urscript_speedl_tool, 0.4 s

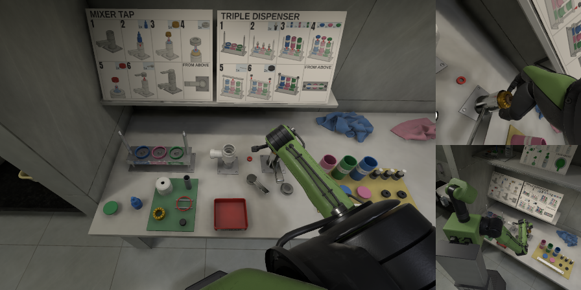R 237 669 486, 31 95 -1, 7 -1 100, 28, tips 15 17 124, 15 77 126, 6 43 74, -10 40 66. Base. Head -25 53. Camera 787, 0 80 60, 100 0 0

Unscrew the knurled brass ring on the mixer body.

speedl(in_tool([-0.005, 0.000, -0.001, 0.16, 0.92, 1.68]), a=5)
rq_move(188)
set_thumb([0.000, 0.008, 0.000])
set_index([0.000, -0.012, 0.000])
set_middle([0.000, 0.000, 0.000])
set_ring([0.000, 0.000, 0.000])
set_base([0.000, 0.000, 0.000])
set_head([0.00, 0.00])
